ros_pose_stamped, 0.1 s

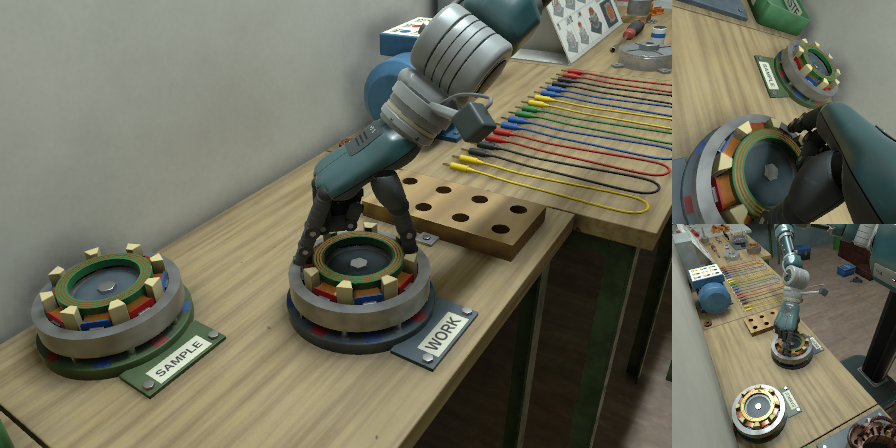R 499 4 70, 3 2 -100, 70 71 4, 72, tips 15 -13 123, 15 105 124, 7 43 73, -10 40 64, -22 39 58. Base. Camera 180 420 418, 54 -66 -51, -79 -60 -6
pose: {position: {x: 0.4991, y: 0.0038, z: 0.0702}, orientation: {x: 0.381, y: 0.924, z: 0.016, w: 0.009}}
gripper: {position: 0.0717}
thumb: {thumb_x: 0.0152, thumb_y: -0.0127, thumb_z: 0.1225}
index: {index_x: 0.0154, index_y: 0.1047, index_z: 0.1241}
middle: {middle_x: 0.0066, middle_y: 0.0434, middle_z: 0.0733}
ring: {ring_x: -0.0102, ring_y: 0.0399, ring_z: 0.0642}
little: {little_x: -0.0217, little_y: 0.0394, little_z: 0.0575}
base: {forward: 0.0000, left: 0.0000, turn_left: 0.000}

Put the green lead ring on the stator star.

pose: {position: {x: 0.4991, y: 0.0038, z: 0.0711}, orientation: {x: 0.381, y: 0.924, z: 0.016, w: 0.009}}
thumb: {thumb_x: 0.0151, thumb_y: -0.0126, thumb_z: 0.1225}
index: {index_x: 0.0154, index_y: 0.1048, index_z: 0.1240}
middle: {middle_x: 0.0066, middle_y: 0.0435, middle_z: 0.0728}
ring: {ring_x: -0.0103, ring_y: 0.0400, ring_z: 0.0642}
little: {little_x: -0.0214, little_y: 0.0395, little_z: 0.0585}
base: {forward: 0.0001, left: -0.0001, turn_left: 0.000}
